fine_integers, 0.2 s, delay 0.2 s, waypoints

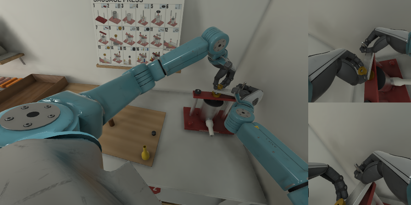R 694 136 237, 69 71 -16, 72 -68 13, 0, tips 14 41 122, 20 48 125, 4 46 123. L 643 204 233, -1 0 -100, -95 32 1, 28, tips 15 -26 124, 23 -70 125, 6 -68 125. Base. Head 47 42. Camera 110 62 553, 50 54 -67, 74 -68 0
69431,13566,23700,-18949,-9528,-16995,0,1396,4137,12245,1999,4834,12493,423,4631,12323,64294,20364,23346,18328,-25404,-108,2814,1498,-2584,12417,2345,-6979,12512,644,-6818,12476,0,0,0,8268,7392

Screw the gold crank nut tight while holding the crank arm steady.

69457,13537,23678,-19016,-9497,-16925,0,1817,5819,11550,1949,3730,12041,449,4385,12196,64375,20301,23246,26842,-16258,-94,3640,1581,-2129,12405,2380,-7353,12505,646,-7339,12476,-2,7,8,8139,7389
